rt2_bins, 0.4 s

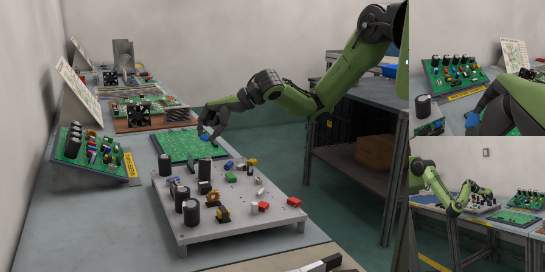R 493 -348 78, 50 9 -86, 52 -83 21, 12, tips 16 28 125, 15 65 125, 7 45 62, -10 43 56. Base. Camera 862 561 414, -35 -88 -33, -93 38 -2

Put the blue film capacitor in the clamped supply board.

0 127 106 129 89 151 143 255 128 128 128 128 128 128 128 128 128 128 128 128 128 128 128
